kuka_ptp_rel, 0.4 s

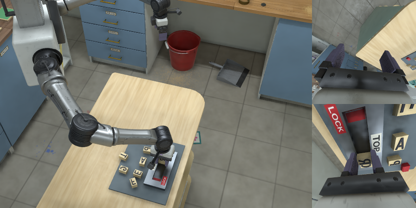R joints 97 76 -118 79 -84 70 -58, 468 -610 912, 0 1 -100, -86 50 1, 35. L joints 98 12 -86 70 96 -98 59, 600 19 1122, 0 0 -100, 0 -100 0, 94. Torso joints 417. Camera 260 -1530 2368, 13 65 -75, 98 -21 -1

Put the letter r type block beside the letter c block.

R: PTP_REL {A1 -1.16, A2 -0.29, A3 -0.04, A4 -0.04, A5 0.10, A6 -1.83, A7 0.19}
R: GRIP(0.0)
